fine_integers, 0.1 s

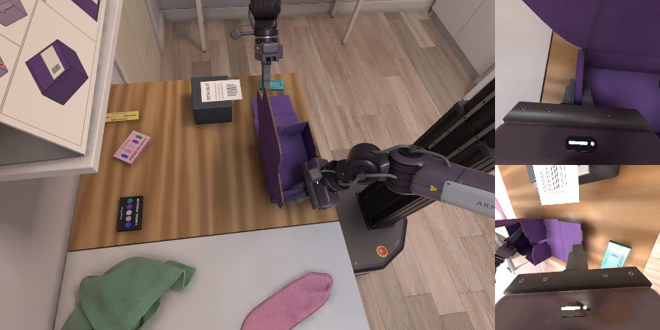R 412 -259 59, 2 59 -81, 4 -81 -59, 0. L 404 86 24, 57 -4 -82, 3 -100 7, 9. Base. Camera 569 315 668, -9 -46 -88, -99 13 4
41240,-25946,5888,-25113,-468,-378,0,40431,8628,2424,29403,840,9283,907,0,0,0

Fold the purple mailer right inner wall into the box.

41851,-26714,4365,-24943,-445,-160,24,40393,8652,2248,29317,873,9204,0,6,4,1
